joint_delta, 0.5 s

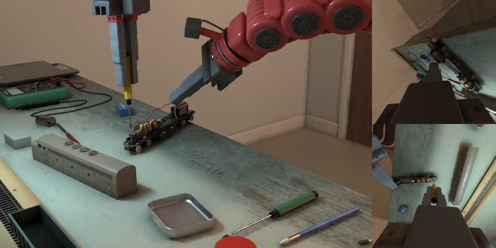R joints 48 29 -31 -2 -3 -26 -90, 656 -193 976, 0 0 -100, 97 22 0, 10. L joints -41 6 9 20 51 -19 -172, 527 -247 909, 23 -75 -62, 45 65 -61, 0. Torso joints 830. Camera 991 447 1140, -54 -78 -32, -82 58 -3

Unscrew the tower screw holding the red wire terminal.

R495501501498504502729491 L498501500498498500499501
